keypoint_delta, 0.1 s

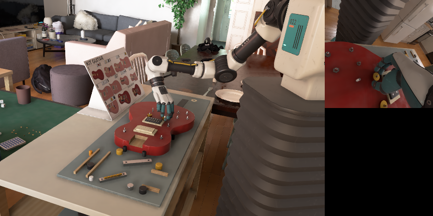R 58 535 1148, 1 100 0, 51 -1 -86, 25, tips 15 27 125, 24 67 126, 6 67 126, -10 40 66, -21 39 60. Base. Camera 604, 3 40 92, 100 -9 0

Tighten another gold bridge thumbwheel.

R500500500511500481488500518t500506500i500494500m500494500l500500499 B500500500
